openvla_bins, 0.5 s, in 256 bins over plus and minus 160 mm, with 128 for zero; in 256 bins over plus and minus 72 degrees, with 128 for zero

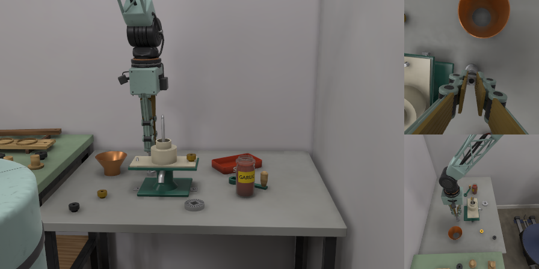R -162 27 1411, 2 96 27, 9 -27 96, 15. Base. Camera 512, -1 -96 -27

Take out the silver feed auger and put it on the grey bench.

128 129 128 128 128 128 44 128 128 128
